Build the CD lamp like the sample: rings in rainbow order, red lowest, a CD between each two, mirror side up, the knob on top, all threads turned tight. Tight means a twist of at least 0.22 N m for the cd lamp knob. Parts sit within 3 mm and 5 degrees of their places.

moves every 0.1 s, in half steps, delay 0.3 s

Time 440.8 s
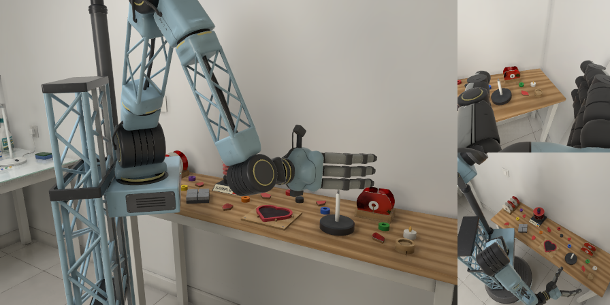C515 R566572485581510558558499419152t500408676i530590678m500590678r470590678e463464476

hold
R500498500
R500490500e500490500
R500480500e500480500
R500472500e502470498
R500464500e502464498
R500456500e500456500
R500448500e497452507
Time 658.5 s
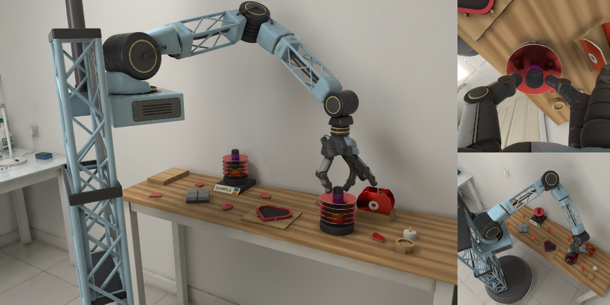C515 R588613555500600500594500535041t500467676i530618663m500531678r470619662e522476622

R500498500500414500500i500504496
R500500498500414500500
R500500498500414500500
R500500502500414500500
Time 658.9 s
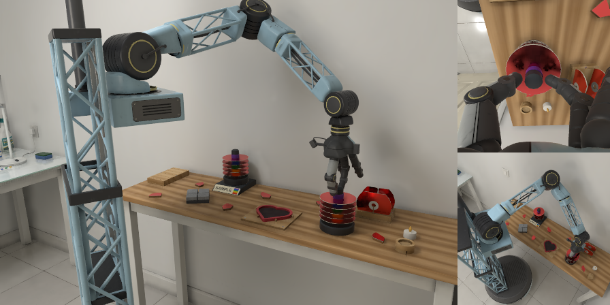C515 R588613555500600500556500583041t500467676i530623659m500531678r470625657e523473620

R500498502500414498500
R500500498500414500500
R500500498500416500500
R502498500500416500500
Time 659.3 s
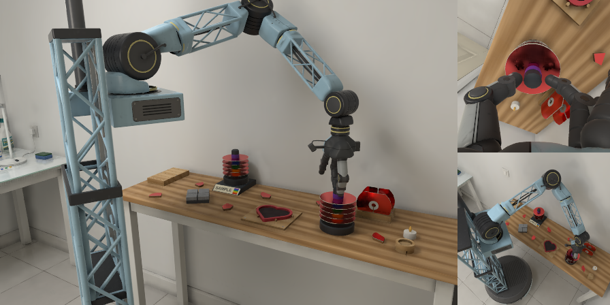C515 R588613555500600500496500600041t500467676i530624657m500531678r470624657e524469617

R500498502500414500500
R500500498500414500500
R500500500500412500500
R500500500500412500500
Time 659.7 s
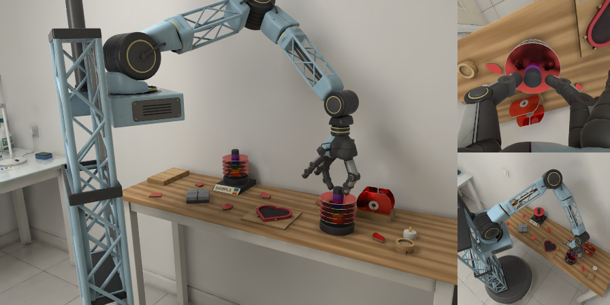C515 R588613555500600500439500579041t500467676i530625657m500531678r470624657e526464613

R498500500500412500500
R500498500500412498500
R500498500500410498500
R500500500500410500500
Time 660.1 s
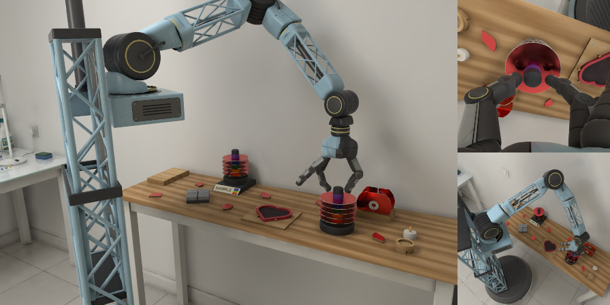C515 R588613555500600500404500527041t500467676i530625657m500531678r470624657e527460608

R500500500500408500500
R500500500500406500500
R500498500500404500500
R500498500500404500500
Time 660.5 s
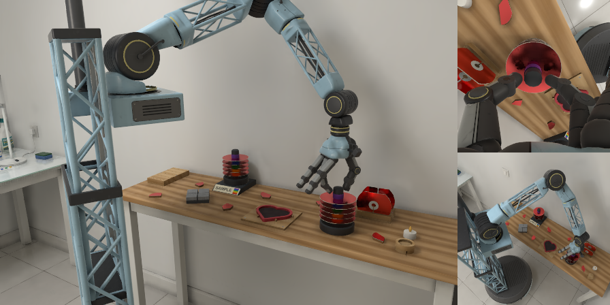C515 R588613555500600500407500462041t500467676i530625657m500531678r470624657e529455602

R500500498500404500500
R500500500500404500500t500501500m500499500
R500498500500400500500t500505500m500496500
R500498500500396500500m500495500
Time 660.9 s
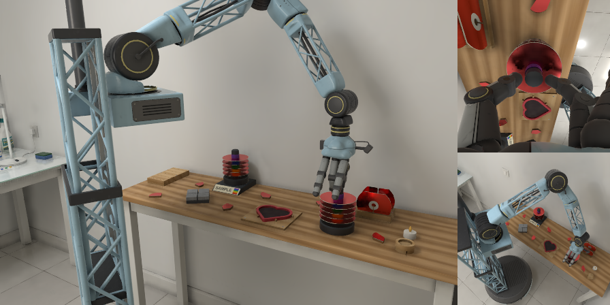C515 R588613555500600500453500412041t500467676i530625657m500531678r470624657e531450593

R500498500500392500500t500505500m500495500
R500500500500394498500t500505500m500499500
R500500500500454500500t500501500m500498500
R500500500500542500500t500503499i500497503m500493498r500499501
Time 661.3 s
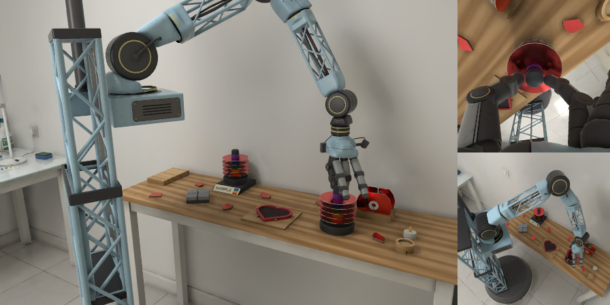C515 R588613555500600500525500403034t500471676i530625657m500528678r470624657e533446583

R498500502500596500500t500507497i500493506m500488496r500495505
R498500502502608500500t500508497i500493506m500487496r500491508
R500500500502604500500t500508498i500492506m500486496r500492507
R500500500500602500500t500508498i500492506r500492506
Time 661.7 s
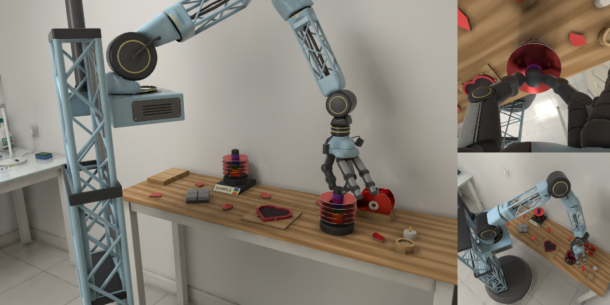C515 R588613555500600500535500406030t500473676i530623658m500526678r470624658e534444579

R498500500500600500500i500492506r500492506
R498500500500596500500i500492505e490522543
R500500500500594500500i500492505r500498501
R498500500500594502500i500492505
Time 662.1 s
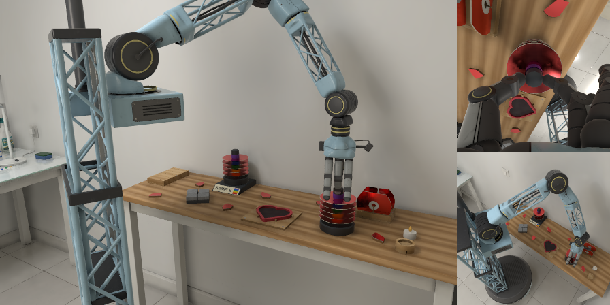C515 R588613555500600500462500408029t500473676i530613666m500525678r470612668e532449590

R498500500500592500500i500492505
R498500500500590500500i500493504m500488496r500497502e487534549
R498500500500590500500i500496502r500495503
R498502500500590500500
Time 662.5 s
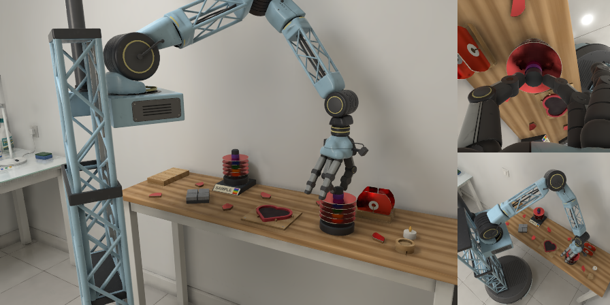C515 R588613555500600500412500453029t500473676i530604672m500525678r470608670e530454599

R498502498500590500500i500498500r500498501
R498500500500588502500i500498501r500498501
R496502501500586502500i500497501r500498501e488532535
R496502501500578500500
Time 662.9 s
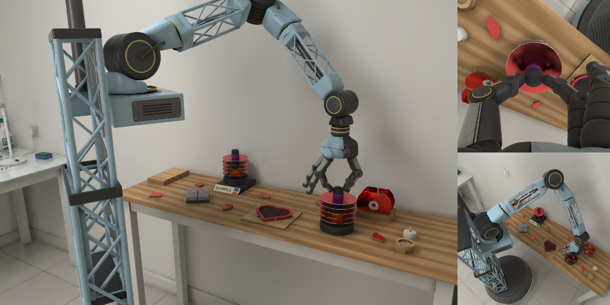C515 R588613555500600500401500517029t500473676i530598675m500525678r470603673e527460608

R496500501500570500500
R496500501500568500500r500498501
R498502500500560500500
R496502501500534500500
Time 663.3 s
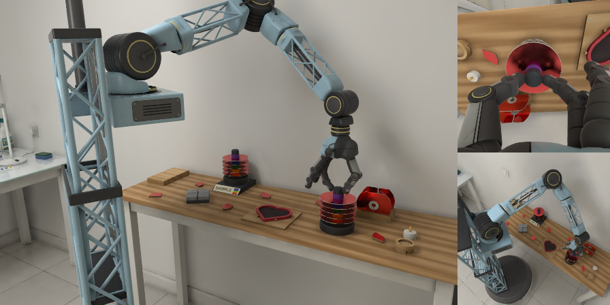C515 R588613555500600500428500569029t500472676i530595676m500524677r470602674e525466614

hold
hold
R496502501502508502500
R496502501502516502500t500515495i500503499m500481494
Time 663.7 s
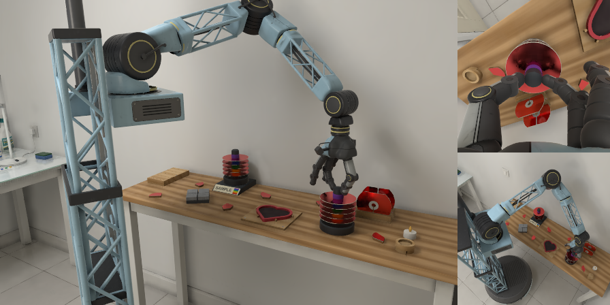C515 R588613555501600499455501589029t500472676i530595676m500524677r470600674e524469617

R496504501500520502500t500522492m500472489e499512506
R496504501500522500500t500522491i500501500m500471488
R496504501500530500500t500523492i500498500m500471488r500499500
R496504501500538500500t500522492
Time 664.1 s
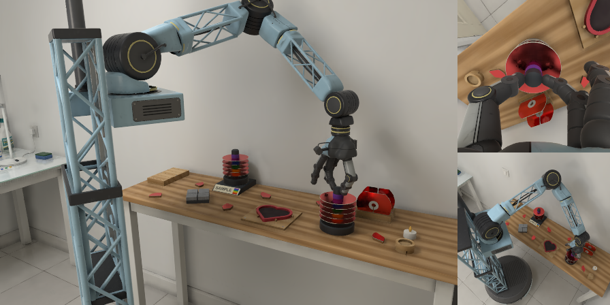C515 R588613555500600500462500592028t500473676i530596676m500524677r470600674e525469617

R496504501500542502500i500498500r500498500
R496504501500544502500r500497501
R496504501500544500500r500496502
R496504501500542500500
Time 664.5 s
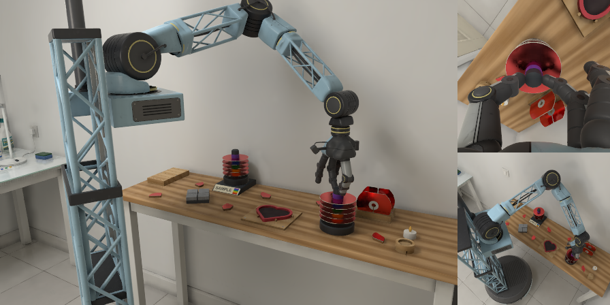C515 R588613555500600500485500599027t500473676i530595676m500524677r470599675e524471618

R496504501500542500500
R496504501502544502500
R494504501502544502500
R494504501500544502500
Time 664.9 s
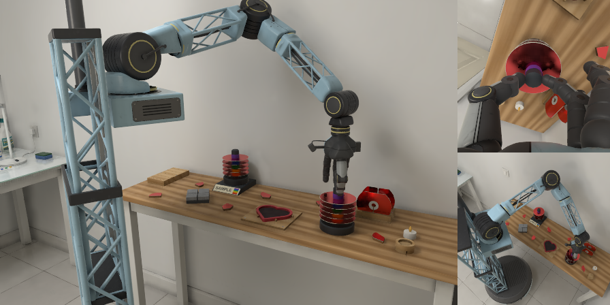C515 R588613555500600500516500599027t500473676i530594676m500524677r470595676e523472620

R494504503500544500500
R494504503500544500500
R494504503500544500500
R496502501500542502500
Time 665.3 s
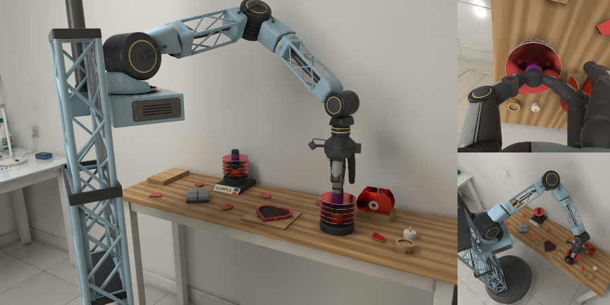C515 R588613555500600500546500589027t500473676i530594676m500524677r470595677e523474621

R498502500500532502500
R498502500500522500500
R498502500500516500500
R500500500500496500500
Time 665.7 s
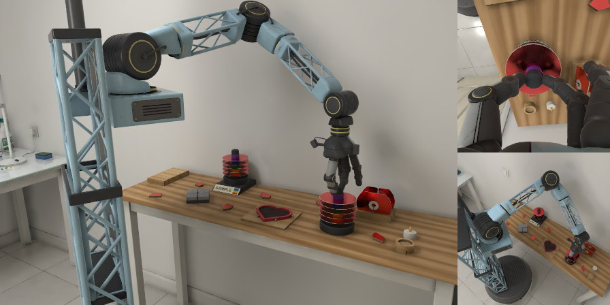C515 R588613555500600500570500572027t500474676i530594676m500524677r470595677e522475622

hold
hold
hold
hold
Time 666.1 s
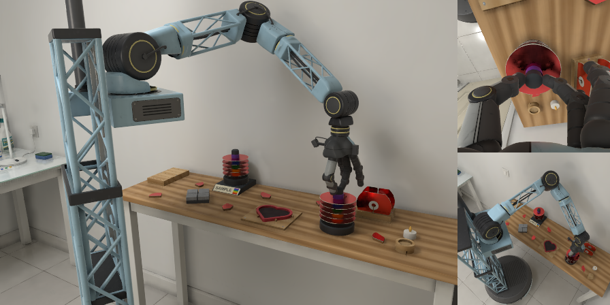C515 R588613555500600500572500569027t500474676i530594676m500524677r470595677e522475622

Rt500513496m500482494
Rt500502499m500497499
Rt500499500m500501500
hold
Rt500499500
Rm500500499
Rt500496500i500504498m500504500r500504498
Rt500496500
Ri500505498r500505498
Ri500513493r500515492
R500494500t500498500i500515491m500503500r500516490
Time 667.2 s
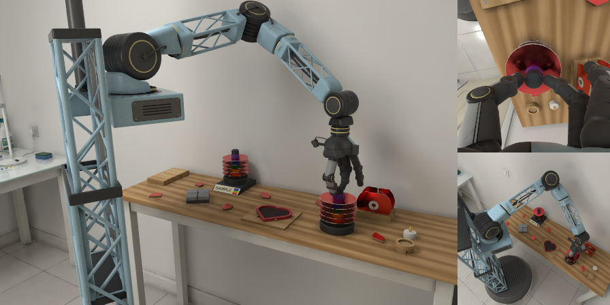C515 R588613555500600500572500569033t500471676i530595675m500527677r470595676e523475622

R500478500t500494500i500515490m500506500r500518487
R498458500t500491500i500512492m500509500r500512491
R496436499t500489500m500511500r500510492
R487424498i500506496r500506495
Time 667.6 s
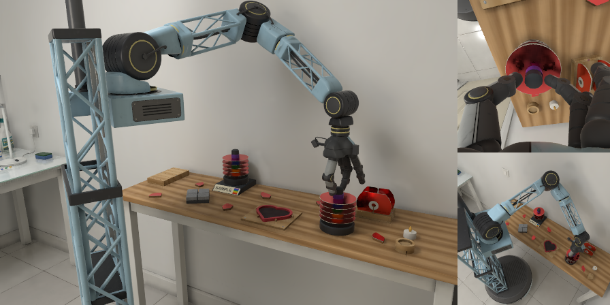C515 R588613555500600500572500569040t500467676i530607669m500530678r470609669e522475622

R471420498i500506496
R453424497i500505496
R436430494
R425440494
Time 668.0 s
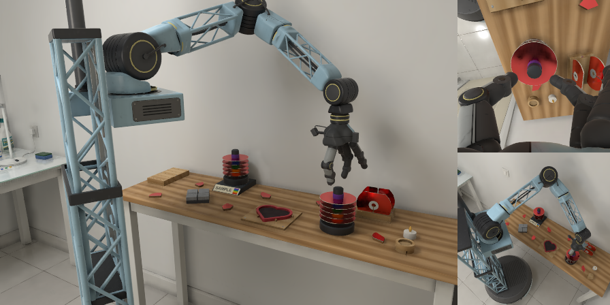C515 R587601555500600500572500569061t500457676i530620661m500541678r470623659e519466623

R423452493
R432464495
R450476495e472476512
R469488498
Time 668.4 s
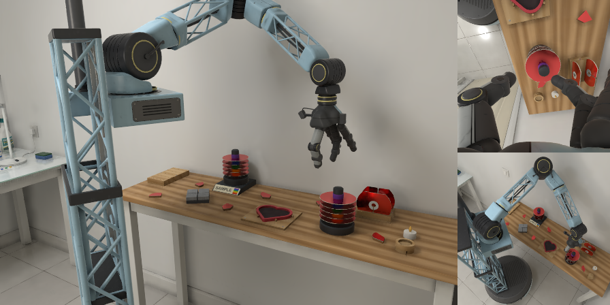C515 R575586554501600500572499569064t500455676i530624657m500543678r470624657e509452625

R486496501
hold
hold
hold
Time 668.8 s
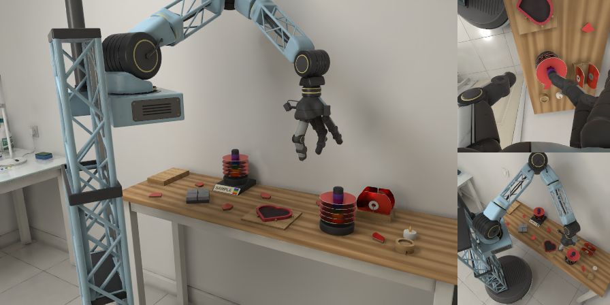C515 R564581553501600500572499569064t500455676i530624657m500543678r470624657e503446627

hold
hold
hold
hold
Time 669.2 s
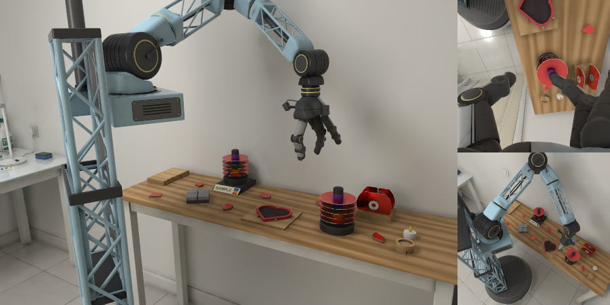C515 R563581553500600500572500569064t500455676i530624657m500543678r470624657e503446627

hold
hold
hold
hold
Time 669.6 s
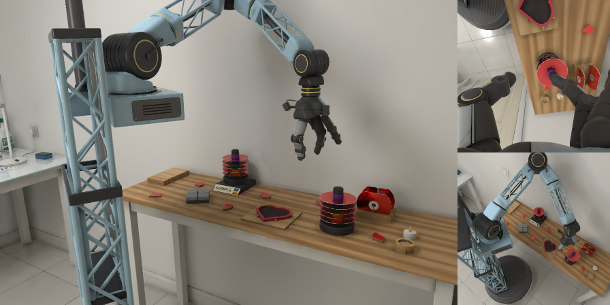C515 R563581553500600500572500569064t500455676i530624657m500543678r470624657e503446627

hold
hold
hold
hold
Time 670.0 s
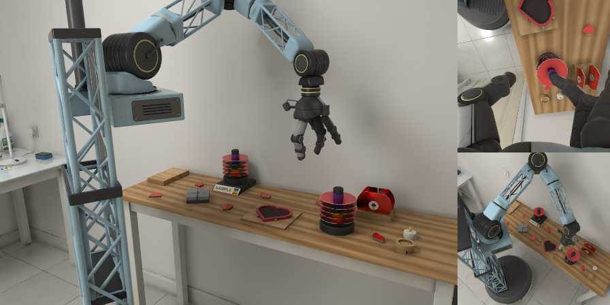C515 R563581553500600500572500569064t500455676i530624657m500543678r470624657e503446627

done
